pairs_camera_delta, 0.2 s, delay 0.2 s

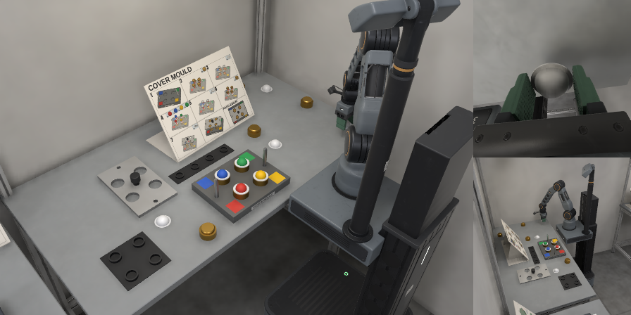R 423 -136 1732, 0 75 66, 73 -45 52, 50. Base. Camera 1967, 1 -76 -65

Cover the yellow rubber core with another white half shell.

position x=-82 y=+10 z=-68 rotation rx=-0.1 ry=-0.4 rz=+0.5 grip=-4 | base forward=+0 left=+0 turn_left=+0.0
